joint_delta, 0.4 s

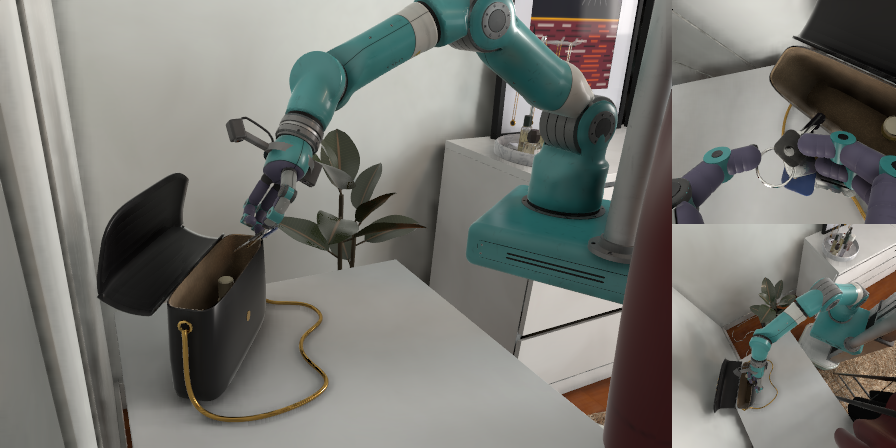R joints -58 49 67 39 43 46, 322 582 187, -11 71 -69, 81 -34 -48, 28, tips 0 -22 109, 10 15 107, -10 27 110. Torso joints 498. Camera -84 1029 449, 51 -77 -39, -83 -56 3

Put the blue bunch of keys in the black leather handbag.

R505554391401482726483t500512494i500495498m500484493
